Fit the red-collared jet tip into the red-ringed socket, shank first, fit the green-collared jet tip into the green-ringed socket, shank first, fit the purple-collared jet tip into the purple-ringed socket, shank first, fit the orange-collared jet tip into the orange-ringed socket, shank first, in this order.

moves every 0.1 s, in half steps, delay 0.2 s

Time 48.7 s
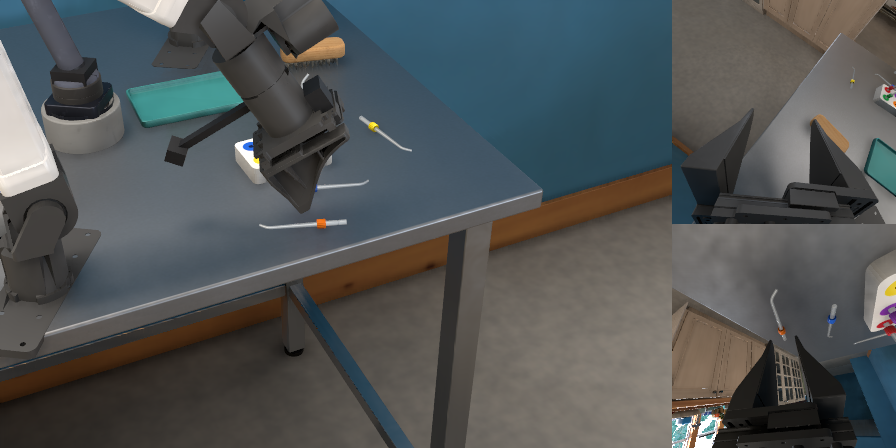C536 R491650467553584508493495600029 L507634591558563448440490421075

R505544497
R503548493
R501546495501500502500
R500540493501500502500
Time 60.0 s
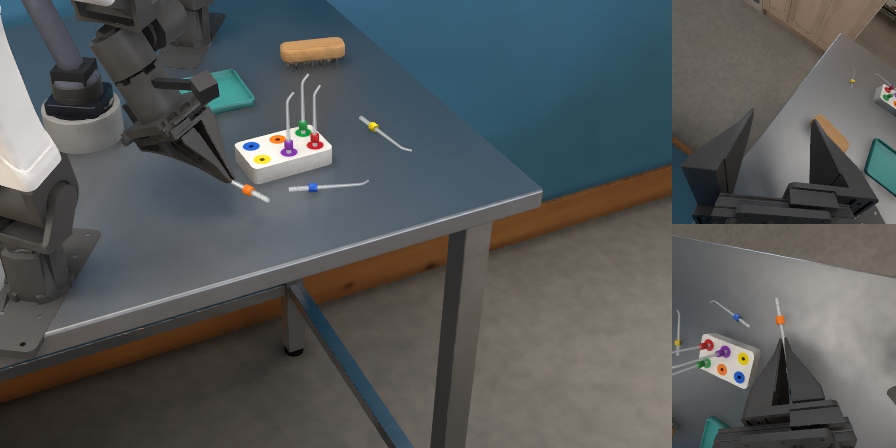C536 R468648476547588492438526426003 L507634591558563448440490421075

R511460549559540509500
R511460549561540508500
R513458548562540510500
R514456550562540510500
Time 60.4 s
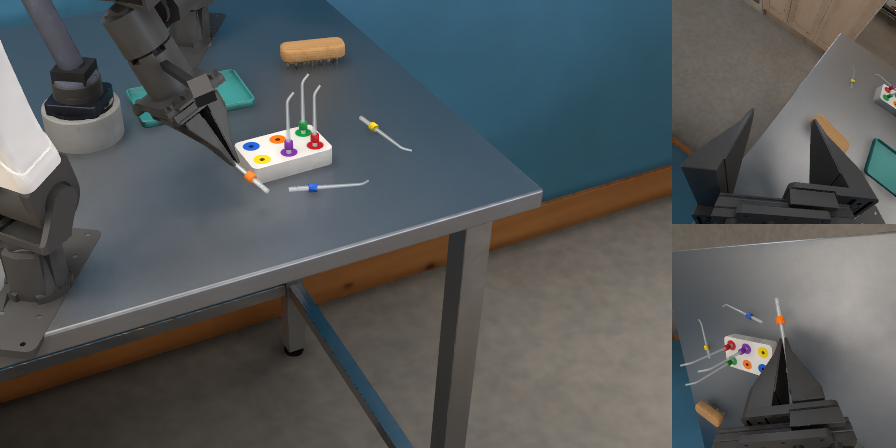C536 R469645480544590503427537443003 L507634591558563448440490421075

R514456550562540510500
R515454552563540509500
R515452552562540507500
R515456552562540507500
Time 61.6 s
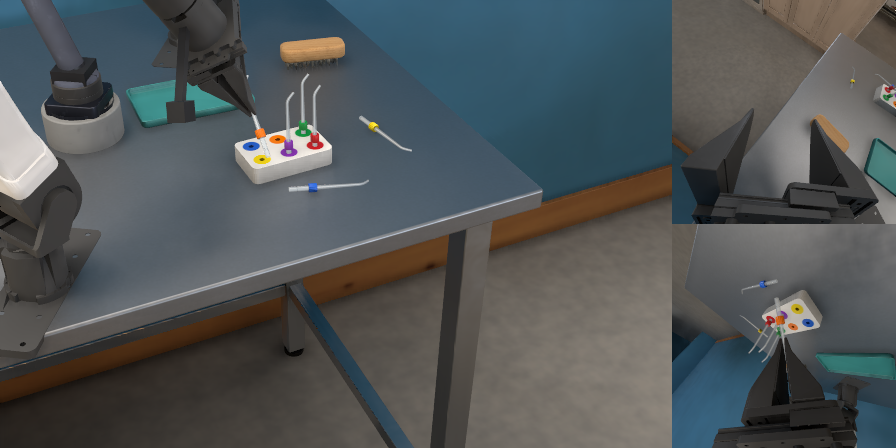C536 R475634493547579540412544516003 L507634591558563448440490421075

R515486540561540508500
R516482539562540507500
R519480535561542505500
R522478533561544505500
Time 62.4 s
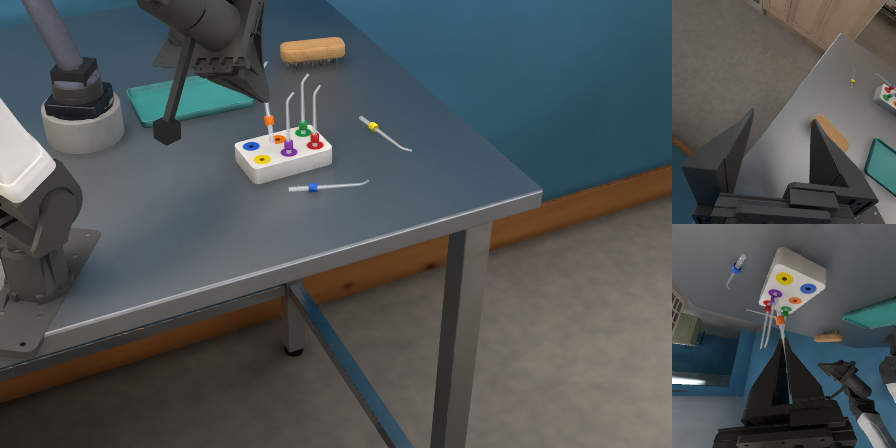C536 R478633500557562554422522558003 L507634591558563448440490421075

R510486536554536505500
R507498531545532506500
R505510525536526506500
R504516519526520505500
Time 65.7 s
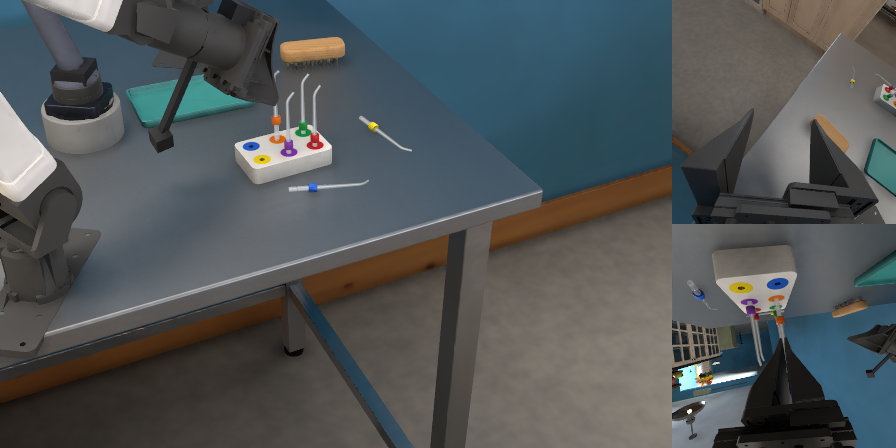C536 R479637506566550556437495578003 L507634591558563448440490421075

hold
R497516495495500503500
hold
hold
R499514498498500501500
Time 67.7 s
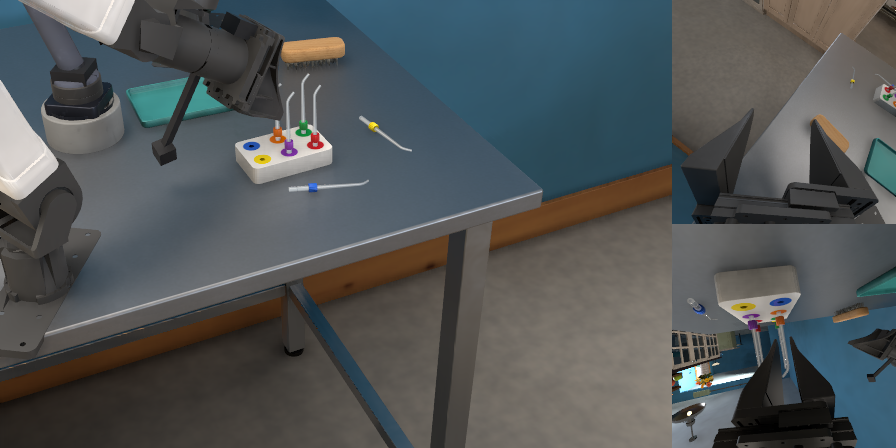C536 R480641506566550557437495578022 L507634591558563448440490421075

hold
R487506487495502503500
R476512475492504507500
R460514456487504510500
R444512440484506512500
R424510424481508511500
R410508412479512512500
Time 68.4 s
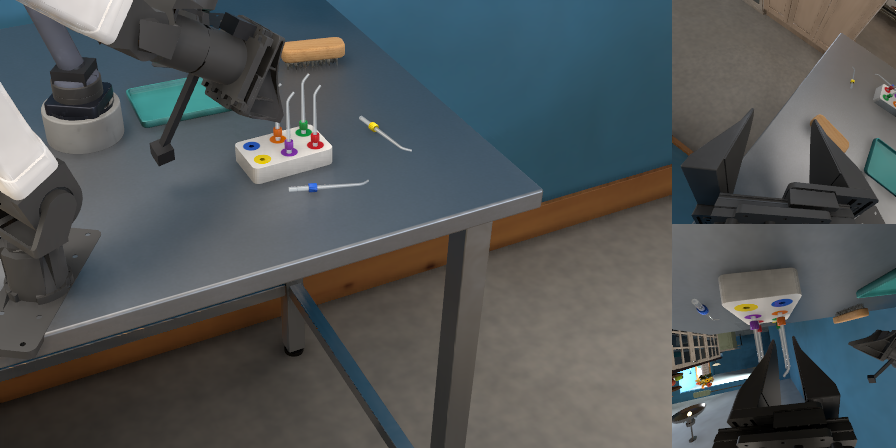C536 R478641505565550556437495578022 L507634591558563448440490421075

R400490415482512509500
R399474420489514504500
R404466436494510501500
R412466450500508500500
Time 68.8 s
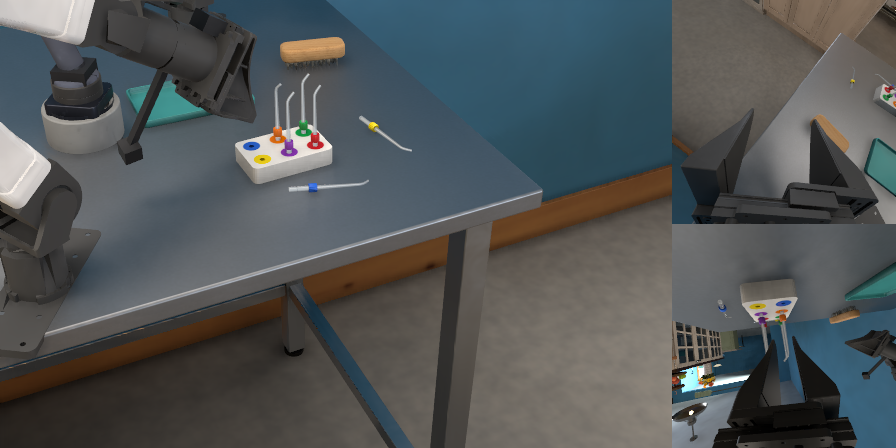C536 R469637499565553555438496578022 L507634591558563448440490421075

R430468469503504501500
R450468483506502499500
R473470493
hold
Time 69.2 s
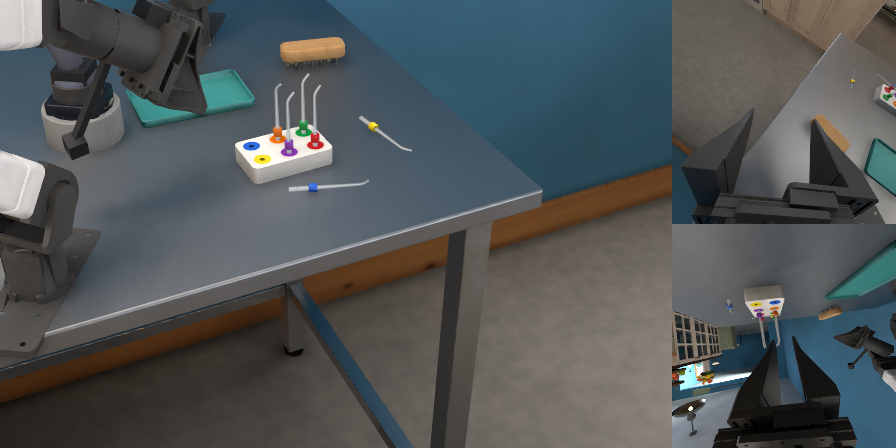C536 R455632495564552556436495577022 L507634591558563448440490421075

R496480498504506500500
hold
hold
hold
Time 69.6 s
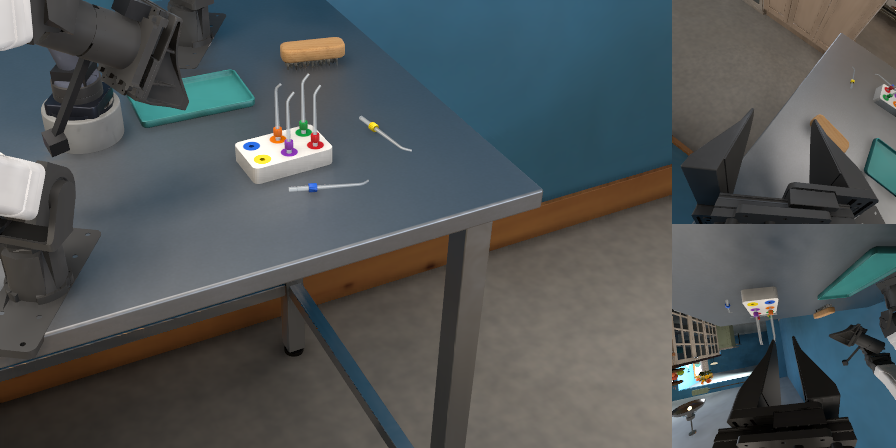C536 R452630494564551557436494577022 L507634591558563448440490421075

hold
hold
hold
hold
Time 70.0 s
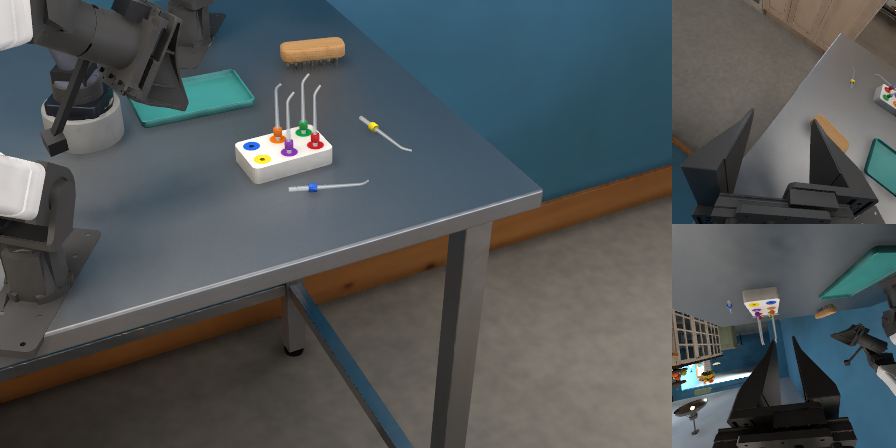C536 R452630494564552557437493577022 L507634591558563448440490421075

hold
hold
hold
hold
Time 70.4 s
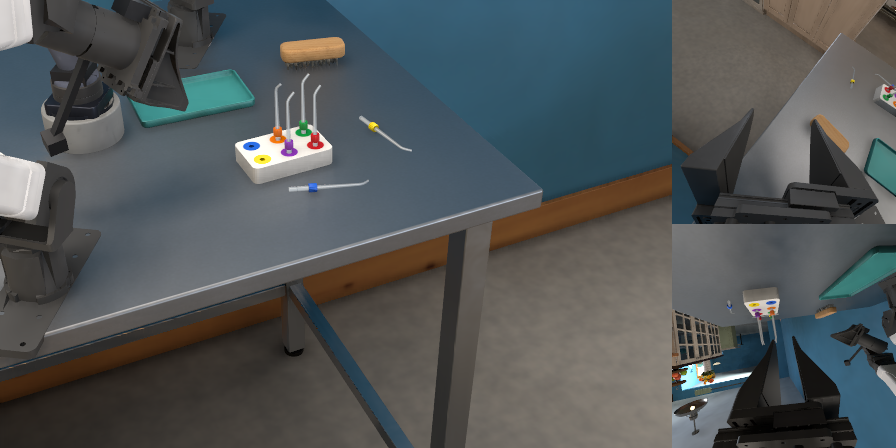C536 R452630494564552557437493577022 L507634591558563448440490421075

done
